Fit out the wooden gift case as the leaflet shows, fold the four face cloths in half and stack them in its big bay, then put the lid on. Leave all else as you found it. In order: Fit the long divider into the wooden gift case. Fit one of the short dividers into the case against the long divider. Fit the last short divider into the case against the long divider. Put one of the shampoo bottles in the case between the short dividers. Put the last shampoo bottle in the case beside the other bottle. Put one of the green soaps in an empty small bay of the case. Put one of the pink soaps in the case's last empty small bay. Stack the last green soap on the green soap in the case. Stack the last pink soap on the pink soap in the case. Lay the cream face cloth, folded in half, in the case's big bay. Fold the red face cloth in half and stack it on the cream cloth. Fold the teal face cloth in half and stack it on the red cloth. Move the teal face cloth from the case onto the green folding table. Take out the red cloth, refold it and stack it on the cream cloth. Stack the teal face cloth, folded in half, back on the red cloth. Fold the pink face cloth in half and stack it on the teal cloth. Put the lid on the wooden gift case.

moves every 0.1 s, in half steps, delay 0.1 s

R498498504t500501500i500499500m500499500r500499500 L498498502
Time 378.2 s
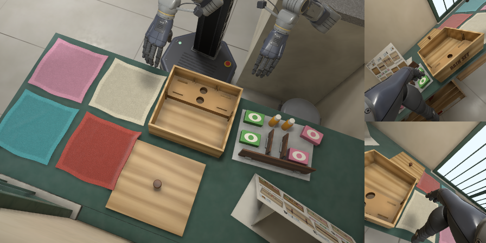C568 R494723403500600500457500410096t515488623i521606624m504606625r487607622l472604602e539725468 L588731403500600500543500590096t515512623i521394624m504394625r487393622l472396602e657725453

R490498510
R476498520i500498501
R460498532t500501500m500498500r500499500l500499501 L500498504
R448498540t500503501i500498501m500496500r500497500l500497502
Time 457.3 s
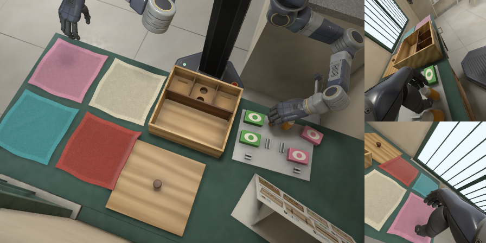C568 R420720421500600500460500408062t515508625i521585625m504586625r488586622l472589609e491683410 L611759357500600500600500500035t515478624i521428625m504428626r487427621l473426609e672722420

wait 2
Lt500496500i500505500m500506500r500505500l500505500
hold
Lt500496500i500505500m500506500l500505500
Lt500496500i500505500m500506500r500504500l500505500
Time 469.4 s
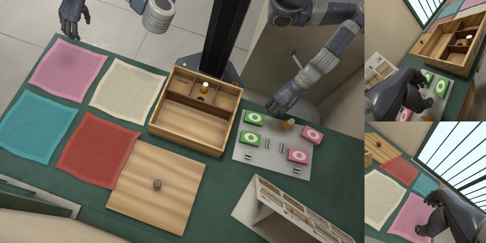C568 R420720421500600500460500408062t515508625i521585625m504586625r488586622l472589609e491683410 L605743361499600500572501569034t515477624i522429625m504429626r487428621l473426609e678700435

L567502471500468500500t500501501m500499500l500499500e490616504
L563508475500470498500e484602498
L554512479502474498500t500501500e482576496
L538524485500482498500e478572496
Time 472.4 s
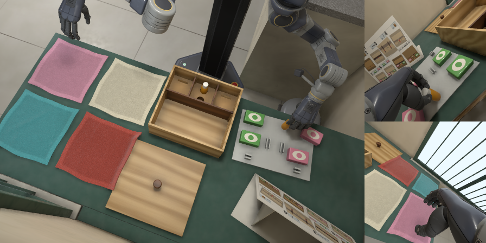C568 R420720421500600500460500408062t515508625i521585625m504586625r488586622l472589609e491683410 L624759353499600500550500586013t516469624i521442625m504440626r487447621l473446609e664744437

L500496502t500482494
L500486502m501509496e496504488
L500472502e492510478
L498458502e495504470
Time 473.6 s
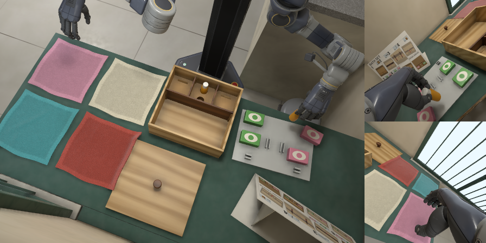C568 R420720421500600500460500408062t515508625i521585625m504586625r488586622l472589609e491683410 L620732354499600500550500587012t516468624i522443625m504440626r487447621l473446609e670730421

L430486521500496500500t501478492e499476464
L419494524500496500500i498512495m501512494
L415496526498496500500t501477491
L413498526500496500500
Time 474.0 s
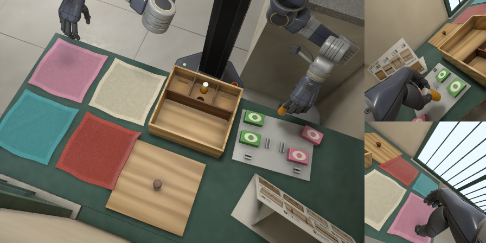C568 R420720421500600500460500408062t515508625i521585625m504586625r488586622l472589609e491683410 L604729358500600500548500588012t516468624i521443625m504440626r487447621l473446609e668725412

L413500526500496500500
L415500526500496500500e473460429
L415498526500496502500e465456427
L413498526500496502500e454456421
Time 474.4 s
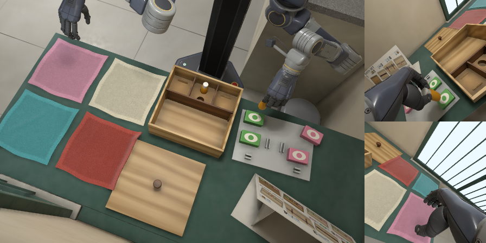C568 R420720421500600500460500408062t515508625i521585625m504586625r488586622l472589609e491683410 L586729363500600500545500589012t516468624i521442625m504440626r487447621l473446609e662717397

L413498528500496500500
L415498526500494500500e436436423
L415498526e429426433
L415498526500496502500e419436438
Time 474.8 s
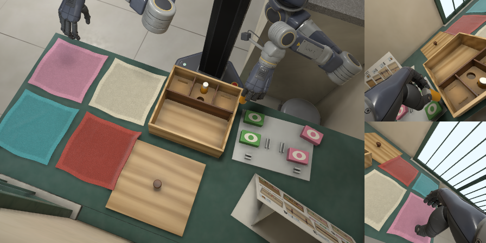C568 R420720421500600500460500408062t515508625i521585625m504586625r488586622l472589609e491682410 L567729369500600500542500591012t516468624i521442625m504440626r487447621l473446609e648704380

L415498526500496502500e405444444
L415498526498496502500t500478492m501513494e401448452
L417500524498496500500e399458460
L424502522500496500500e405470470
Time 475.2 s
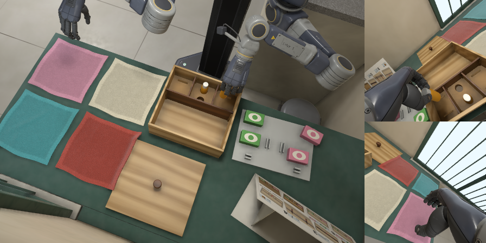C568 R420720421500600500460500408062t515508625i521585625m504586625r488586622l472589609e491683410 L548729374500600500539500592012t516468624i521442625m504440626r487447621l473446609e627692369

L432510523500496502500e414468484
L452524517e444468495
L470538511500498502500e464490497
L488550506e482516496
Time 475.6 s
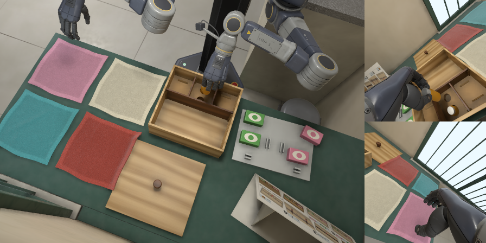C568 R420720421500600500460500408062t515508625i521585625m504586625r488586622l472589609e491682410 L535733378500600499537501593012t516468624i521442625m504440626r487447621l473446609e614687367

L498556502e494526496
L502552502
L502546502
L502538502
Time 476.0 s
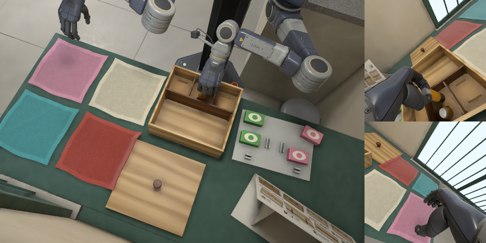C568 R420720421500600500460500408062t515508625i521585625m504586625r488586622l472589609e491682410 L534745378499600500536500593012t516468624i521442625m504440626r487447621l473446609e613693366

L502530502
L502516502
hold
hold
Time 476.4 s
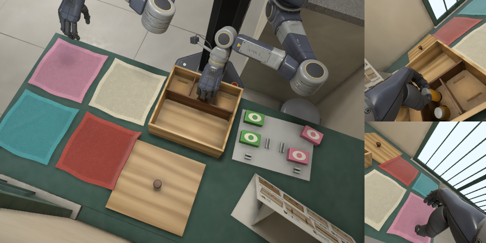C568 R420720421500600500460500408062t515508625i521585625m504586625r488586622l472589609e491682410 L534750378499600500536500593012t516468624i521442625m504440626r487447621l473446609e613695365

Lt500478492i500511496m501514493
L500498502500500498500
L500500500
L502502500
L502506500
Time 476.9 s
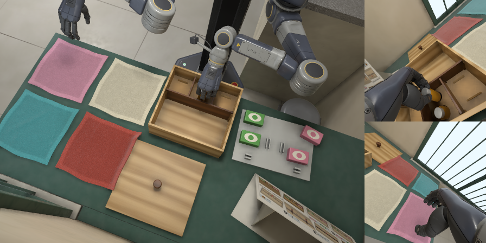C568 R420720421500600500460500408062t515508625i521585625m504586625r488586622l472589609e491682410 L534751378500600500536500593012t516468624i522443625m503440626r487447621l473446609e612695365

L502508502
L502510502
L502510502
L500510502
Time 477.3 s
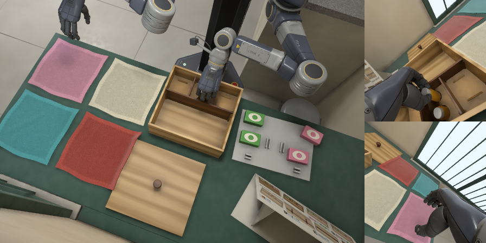C568 R420720421500600500460500408062t515508625i521585625m504586625r488586622l472589609e491682410 L534753378500600500536500593012t516468624i522443625m503440626r487447621l473446609e612697365

L500510502
L502510502e500500500
L502510502e500498500
L502508502
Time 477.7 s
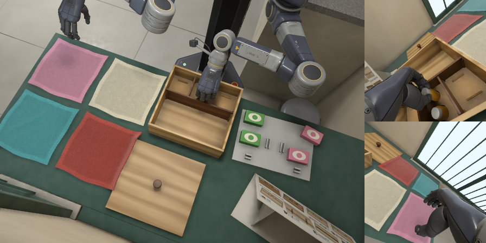C568 R420720421500600500460500408062t515508625i521585625m504586625r488586622l472589609e491683410 L534755378500600500536500593012t516468624i522443625m503440626r487447621l473446609e612697365

hold
hold
hold
Lt499478492m502515492
hold
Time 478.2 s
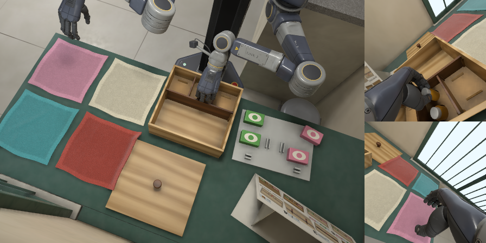C568 R420720421500600500460500408062t515508625i521585625m504586625r488586622l472589609e491683410 L534756378500600500536500593012t516468624i522443625m503440626r487447621l473446609e612697365

L502500500
hold
hold
Lt499483494i499507497m500511494
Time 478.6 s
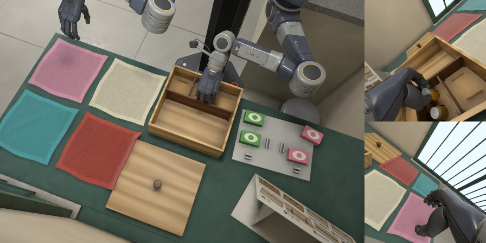C568 R420720421500600500460500408062t515508625i521585625m504586625r488586622l472589609e491683410 L534756378500600500536500593012t515469624i522443625m505440626r487447621l473446609e612697365

Lt500494498i500503499m500504498
Lt500501500i500499500m500499500r500499500l500499500
Lt500501500i500497500m500497500r500497500l500497500
Lt500502500i500496500m500496500r500496500l500496500
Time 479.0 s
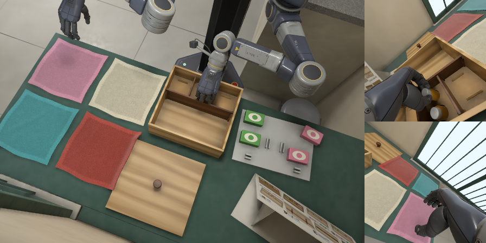C568 R420720421500600500460500408062t515508625i521585625m504586625r488586622l472589609e491683410 L534756378500600500536500593015t516472624i522443625m505440625r487447621l473445609e612697365

Lt500502499i500496500m500495500r500496500l500496500
hold
Lt500501500m500495501
Li500496500m500493502r500494500l500494500
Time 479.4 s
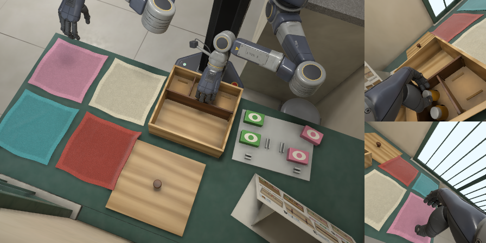C568 R420720421500600500460500408062t515508625i521585625m504586625r488586622l472589609e491683410 L534756378500600500536500593020t515474624i522438625m505439624r487442621l473441609e612697365

L502498500m500492502r500491500l500491500
L502494500t500501500i499494500m499489502r500490500l500491500
L502482500m499489502l500493500
L502470500t500503500i499495500m499488501r500494500l500494500
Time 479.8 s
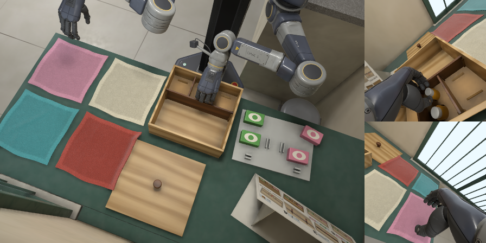C568 R420720421500600500460500408062t515508625i521585625m504586625r488586622l472589609e491683410 L534755378500600500536500593027t515475624i522433625m505433625r487433621l473432609e613696365

L506458500t500504500i500495500r500495500l500494500
L516450500t500505500i500495500m500499499r500495500l500495500
L540460493500498500500t500505500i500495500m500501499r500495500l500495500e550478511
L562478483t500505500i500495500m500500499r500495500l500495500e580488520
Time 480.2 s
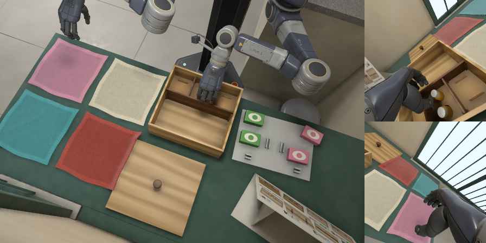C568 R420720421500600500460500408062t515508625i521585625m504586625r488586622l472589609e491683410 L536746377500600500536500593038t515479624i521427625m504424625r487427621l473425609e618692367

L578490478500498500500t500505500i500496500m500498500r500496500l500495500e599500530
L587496476500498500500t500504500i500496500m500496500r500496500l500496500e609508542
L587498476500496500500t500505500i500496500m500496500r500496500l500496500e611510552
L587498476i500496500m500496500r500496500l500497500e607516564
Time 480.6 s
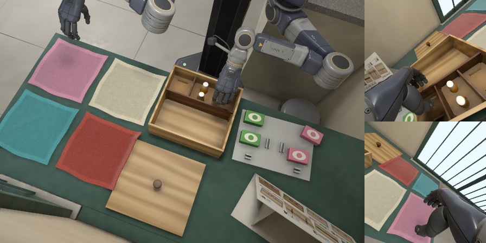C568 R420720421500600500460500408062t515508625i521585625m504586625r488586622l472589609e491683410 L554744372500600500534500594047t515484624i521422625m504422625r487421621l473419609e641693375

L587498476500498500500t500505500i500495500m500495500r500495500l500496500e604516578
L587500476500496500500l500497500e596516586
L587500476t500505500i500495500m500495500r500495500l501498501
L585502476i500497500m500497500r500497500l500497500
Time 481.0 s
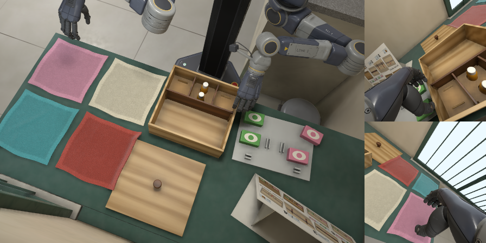C568 R420720421500600500460500408062t515508625i521585625m504586625r488586622l472589609e491682410 L572744366500600500532500595058t515489624i521417625m504417625r487416621l473414609e663697394

L574512480500498500500t500505500i500495500m500495500r500495500
L560524483500496500500l500498500e537524571
L542542489e523522550
L526556495l500499500e513534534
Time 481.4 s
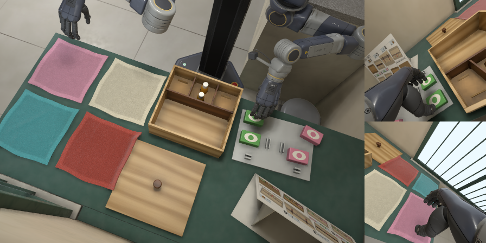C568 R420720421500600500460500408062t515508625i521585625m504586625r488586622l472589609e491682410 L587748362499600500530500595068t515494624i521411625m504412625r487411622l473411609e672703410

L514564498l500498499e502542518
L506566500e500540510
L500562502
L500554502
